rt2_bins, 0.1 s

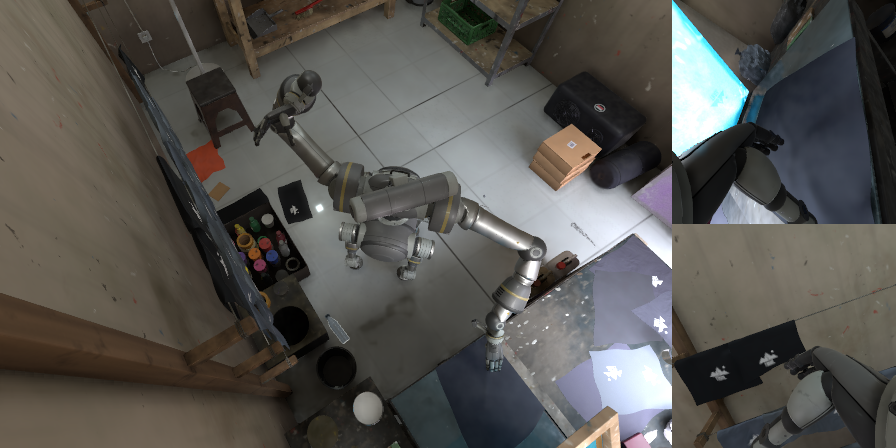R 351 -364 1411, 88 19 -44, 28 -95 15, 81, tips 13 -10 103, 18 89 104, 3 90 105, -11 90 102, -24 88 86. L 645 508 618, 5 29 -96, -100 0 -5, 81, tips 13 10 103, 18 -89 104, 3 -90 105, -11 -90 102, -24 -88 86. Camera 953 -10 2253, -42 -13 -90, -24 97 -3

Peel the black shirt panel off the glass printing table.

0 128 128 128 128 128 128 0 128 128 128 128 128 128 128 128 128 128 128 128 128 128 128 127 128 128 128 128 128 0 128 128 128 128 128 128 128 128 128 128 128 128 128 128 128
